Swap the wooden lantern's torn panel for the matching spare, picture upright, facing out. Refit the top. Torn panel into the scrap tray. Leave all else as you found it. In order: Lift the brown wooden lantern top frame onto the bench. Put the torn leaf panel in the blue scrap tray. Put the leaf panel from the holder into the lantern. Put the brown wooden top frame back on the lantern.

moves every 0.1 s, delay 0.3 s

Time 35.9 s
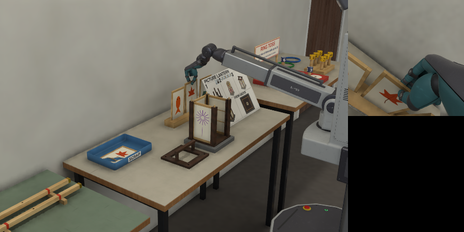C523 R521707873500600500421500561001t515539622i523555621m506555623r492529570l484530561e567664846

R500446501
R500444501
R500444501r500500497l500501499
R500444501
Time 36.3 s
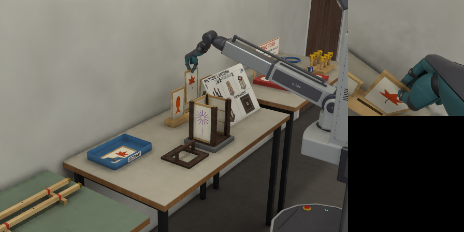C523 R522687872500600500421500561001t515539622i523555621m506555623r492528566l483530558e566648846

R500444501
R501445499
R503446495
R506450484
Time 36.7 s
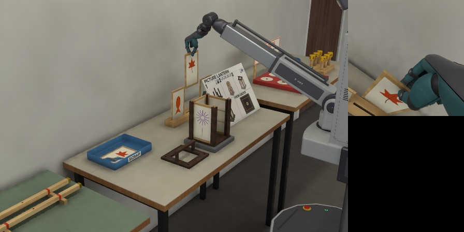C523 R521663872500600500421500561001t515539622i523555621m506555623r492528564l483531556e565627847

R510457473
R514471462
R516484453
R518496450
